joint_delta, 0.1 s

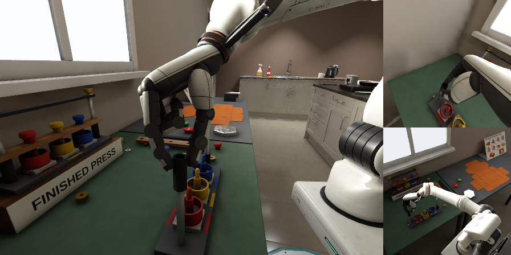R joints -6 -10 115 23 51 -39, 541 187 196, -8 34 -94, 95 31 4, 6, tips 22 47 176, 22 85 178, 9 64 89, -15 61 80, -31 60 72. Torso joints 411. Base. Camera 509 453 337, 4 -94 -33, -100 -4 0

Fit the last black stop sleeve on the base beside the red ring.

R501512537547455467494t501511497i502490496m500500500r500501500l501499500
